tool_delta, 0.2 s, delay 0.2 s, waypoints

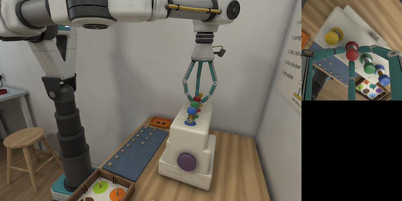R 182 218 584, 0 100 0, -22 0 -98, 33, tips 0 -23 200, 20 12 199, -19 11 199. Base. Camera 500, 0 36 93, 100 -1 0

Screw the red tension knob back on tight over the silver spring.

R500500500500500392501t500500500i499500500m501499500 B500499500
